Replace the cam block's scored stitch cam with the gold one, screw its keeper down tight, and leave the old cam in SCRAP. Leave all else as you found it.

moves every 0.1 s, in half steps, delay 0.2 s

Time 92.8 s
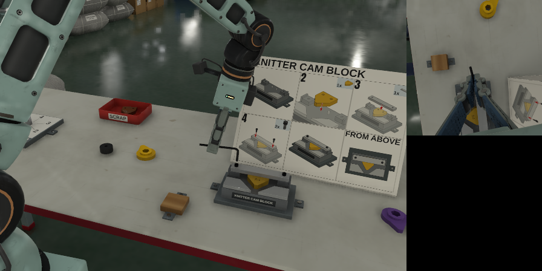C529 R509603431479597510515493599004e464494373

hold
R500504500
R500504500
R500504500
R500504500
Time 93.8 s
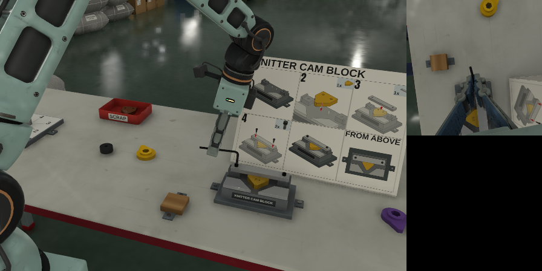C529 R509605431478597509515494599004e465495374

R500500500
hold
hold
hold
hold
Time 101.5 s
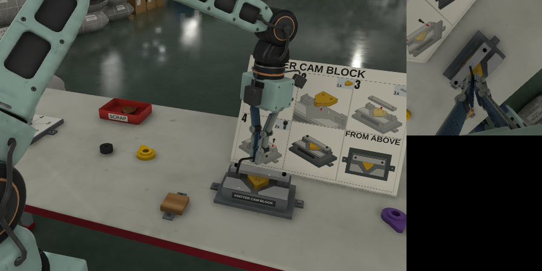C529 R534604421496600495577500436004e461506391

R504500507515402508500
R504500507515402508500e529496478
R506500506517404507500e529500478
R506500506519402506500e531498474
R505498504522404504500e530498472
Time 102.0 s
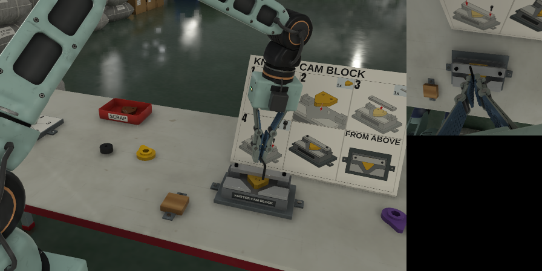C529 R535604423489599503596510525004e469504384

R504500507523404501500
R504500507524404498500
R506500506522412499500
R504500503513446500500
R501502502504482500500
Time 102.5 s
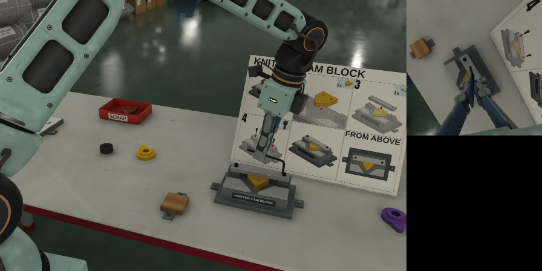C529 R537604425482598511540497592004e478504376

R498500501502496499500
hold
hold
hold
R500502500495500498500
R502504499489500497500
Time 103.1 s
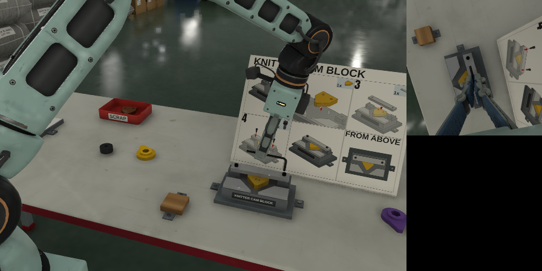C529 R537604425481598512531494595004e478504376

R501506502
R500504500
R502504499
R500504500
R500504500
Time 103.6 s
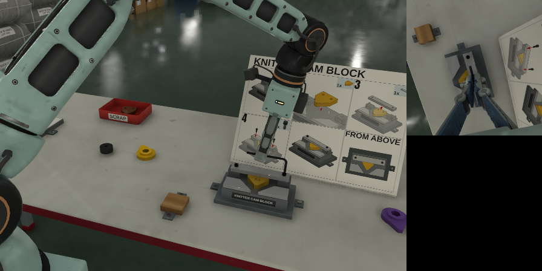C529 R537605425483598507531498595004e478506378

R500502500499500498500
R500504500
R500504500
R500500500
hold
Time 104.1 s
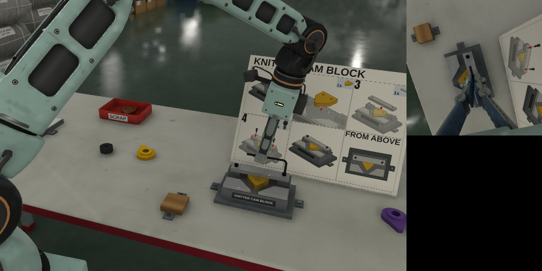C529 R537606425484598507531498595004e478506378

hold
hold
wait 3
R498500501499502503500
R499502503499506503500
R502504504500512500500
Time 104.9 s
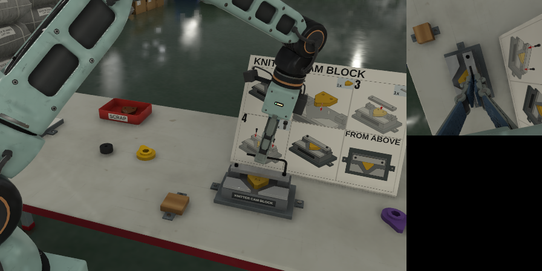C529 R537606425483598507532499595004e478506378

R504504512500528500500
R510504519500544500500
R514504522500552500500
R516504521500554500500
R518502520503554501500
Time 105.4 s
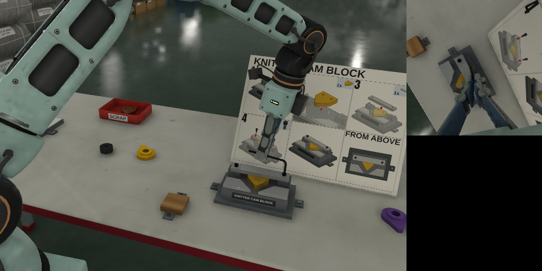C529 R539606429486598511559500581004e477507380

R521502518502554499500
R522500515502554499500
R523500513501554497500
R525500512501554497500
R525498509501554497500e489506517
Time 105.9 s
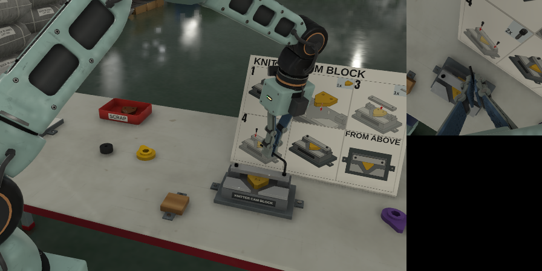C529 R544607434492598517591500541004e477508382

R526498506501554497500
R527498504498556496500
R526498502499556498500
R527498499499556498500
R528498496499556498500
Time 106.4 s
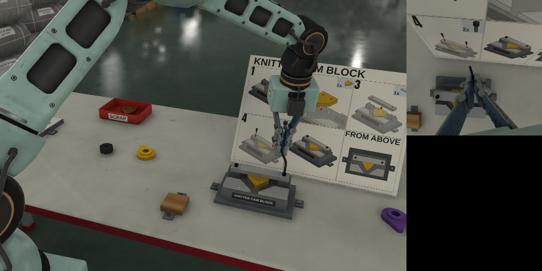C529 R551607435502598519600500492004e474510386

R527498495498556496500
R525498491498556496500
R524498489499554498500
R515498494499536498500
hold
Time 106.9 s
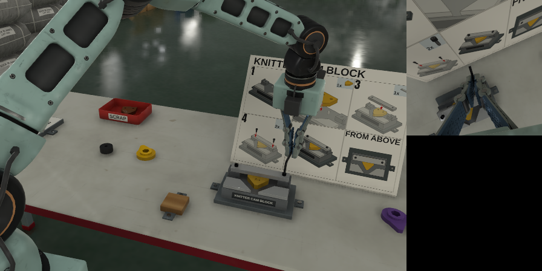C529 R558607433511598516584500446004e473512389

R504498500
hold
R506498499500510500500
R515500490499532498500e492510515
R524500480499558498500e490518524
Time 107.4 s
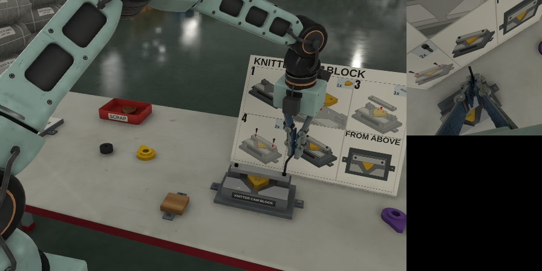C529 R558607432512598515580499440005e472512390

R525498475499570498500e492518523
R522498470499572498500e492518523
R520498465499572498500e491518521
R516498462499574498500e491520521
R511498458499574498500e489520522
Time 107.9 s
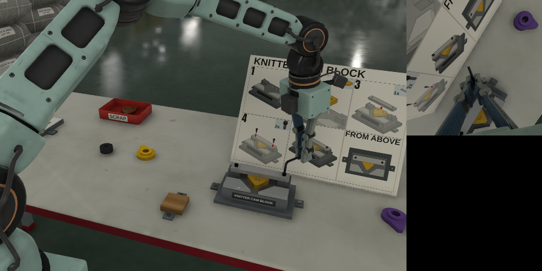C529 R563607427518598507536500407006e470516395

R507498453499574498500
R501498452497574499500
R494498451497574499500
R487498450496576500500
R481498451496576500500
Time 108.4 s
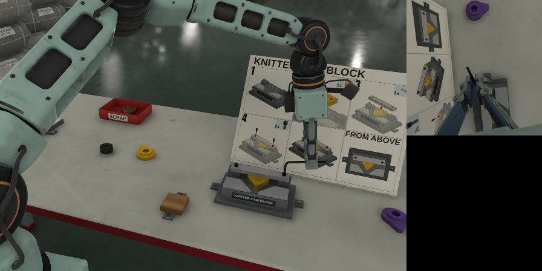C529 R565607420519598496473501404009e468521399

R474498452496574502500
R467498456496574502500e493522517
R460498460497574504500e492522518
R456498465496574505500
R450498470497574506500
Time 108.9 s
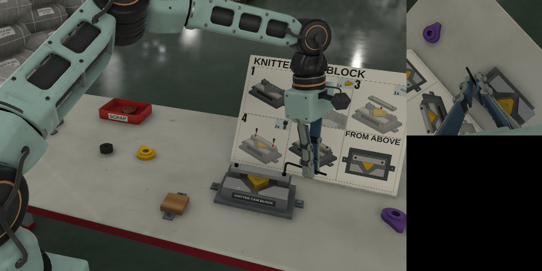C529 R562607412514598487421503439009e466525403

R448498476497570506500
R456498485497546506500
R466498491
R471498493498510508500
hold
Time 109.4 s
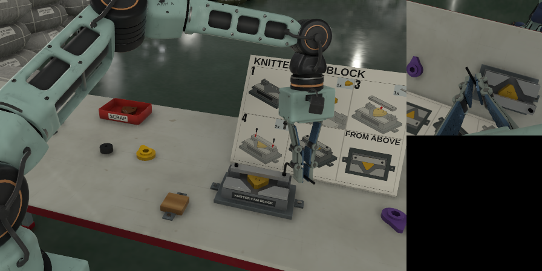C529 R557607408507598483402503478010e465527405

hold
R480498497497488506500
R488498499497470506500
R495498503498464505500
R504498507498462505500e507498496
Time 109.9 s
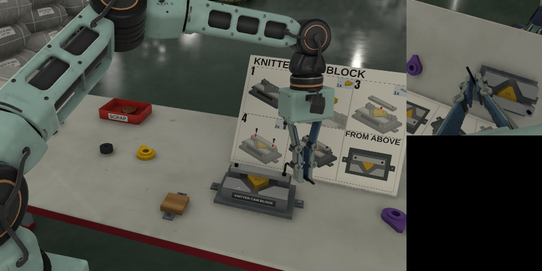C529 R557607408508598482406502467007e465527405

R510496510498462505500e511498494
R514496513499464503500e510494493
R507490510501478502500e505492493
R498484505501486502500e499488494
R476480502499466507500e486472491
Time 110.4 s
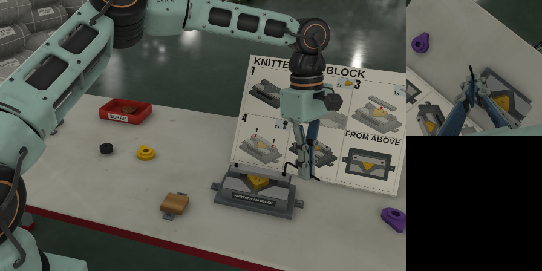C529 R559606410511598484421499439004e466525403

R454482502497436515500e472456486
R431486507497414520500e462446480
R419494510496402522500e456440474
R413498511498396522500e457438466
R412500509500396521500e463440461
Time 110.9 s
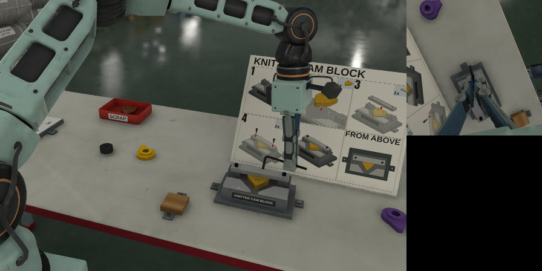C529 R545602412507599489472491404004e457513398

R413500508501396520500e469444455
R414500510503396519500e474448452
R413500511505396518500
R413500511506394515500
R415502512508396514500
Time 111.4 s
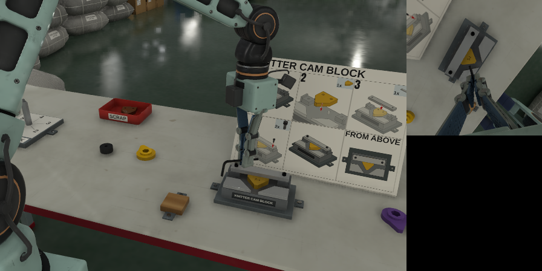C529 R521602415499600495567497426004e448497385

R415502512509396513500
R413504511511396512500
R413506511513396511500
R415512512515396510500e491482466
R419518510516396509500
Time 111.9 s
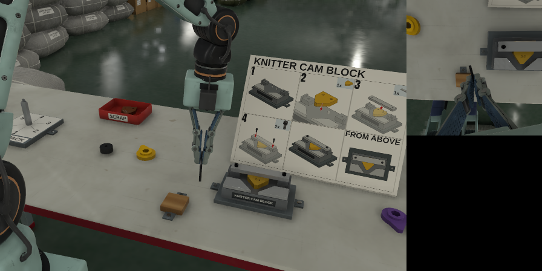C529 R497603418492600500598508517004e444487371

R428534509517396507500
R445550507517398507500
R471554504516416505500
R489548501514436504500
R497528499508464502500
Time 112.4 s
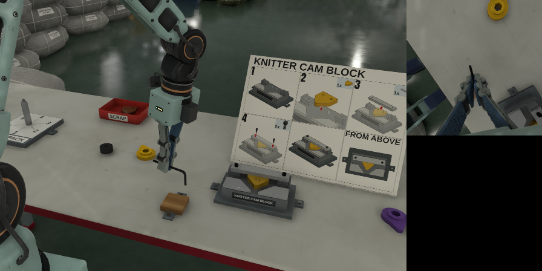C529 R480613420484599504544504590004e446486368

R500510500
R502500499502500499500
hold
R500500500500500500500
hold
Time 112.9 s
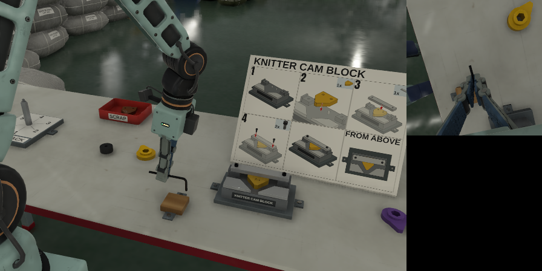C529 R480617420482598505529500596004e449487370

R499508498
R501516497500498500500
R501516497
R499512498
R499508494
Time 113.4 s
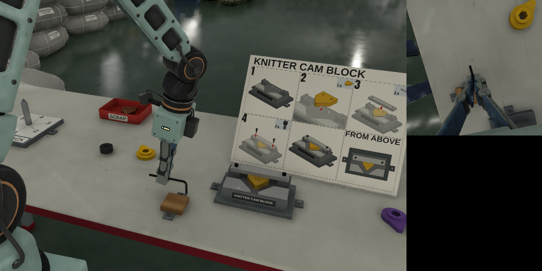C529 R480619420482598505528500596004e450488371

R496506488
R494502485
R496502484
R494502480
R492504477
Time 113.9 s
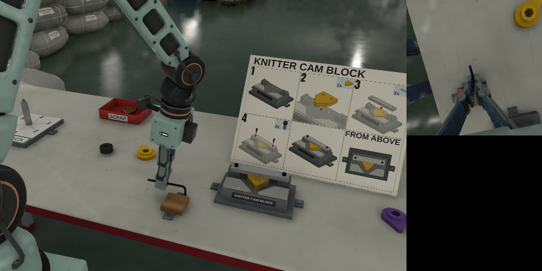C529 R479621417483598506527499596004e450488370

R492506473501502502500
R492506473506502499500
R493506474510502497500
R492506477512500498500
R493512483514498497500
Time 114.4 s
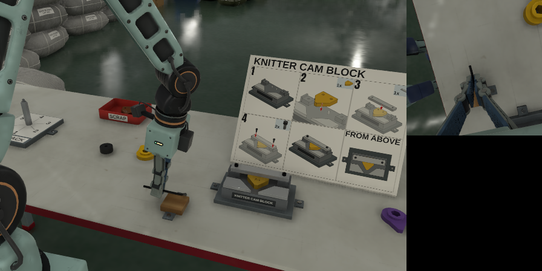C529 R477622410484598510529495596004e449485364

R496516488512500498500
R499516494511500499500
R498516496508500498500
R499514498
R500512500
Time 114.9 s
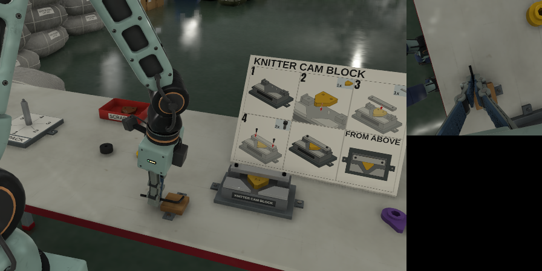C529 R477626408487597521527483595004e451484360

hold
hold
R500500500
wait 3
R500500500500500500513
hold
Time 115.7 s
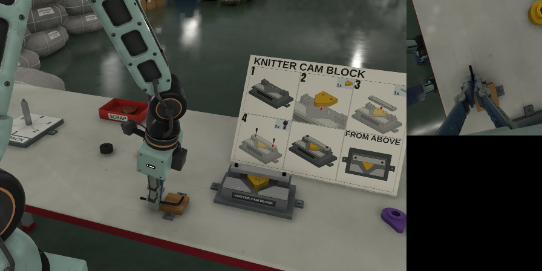C529 R476627407487597521528483595004e452484360

hold
R500502500
hold
R500498500
R500492500
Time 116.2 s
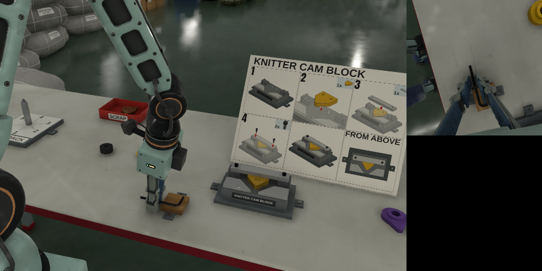C529 R476626407487597521528483595018e452484360

R500484500
R500474500500500500540
R498466496496500497540
R497458490493500495540
R496444484486500491540
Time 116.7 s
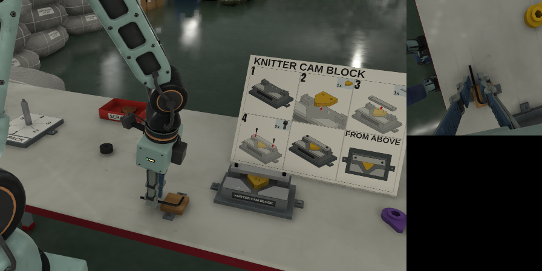C529 R476621407488597520528484595028e448482356

R495428478481500490540
R494426476479500491529
R497432477481500490500
R498446483484500491500
R498458488487500493500
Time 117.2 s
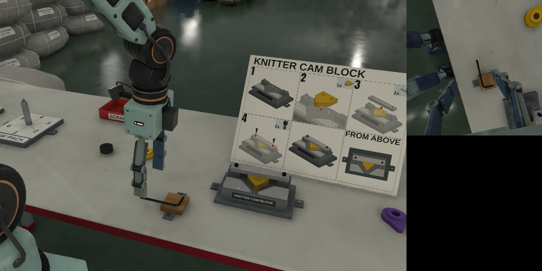C529 R475603402496600506526496596083e438478342

R499478494
R501494497
hold
R500500500
hold
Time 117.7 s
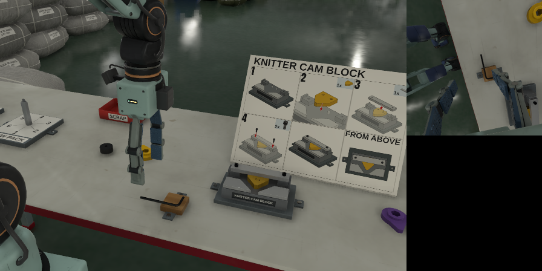C529 R475597400500600500526500596083e436477339

hold
hold
hold
hold
hold
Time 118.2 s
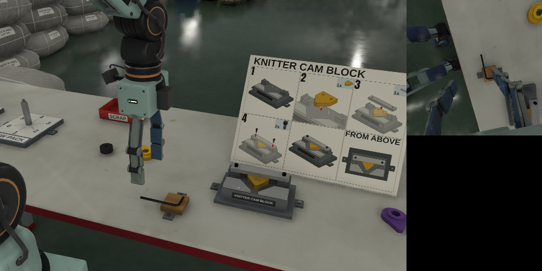C529 R475597400499600500526500596083e436477339

hold
hold
hold
hold
hold
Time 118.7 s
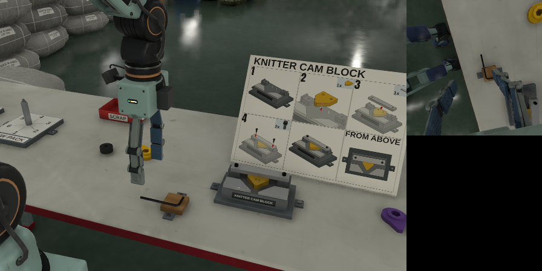C529 R475597400499600500526500596083e436477339

done
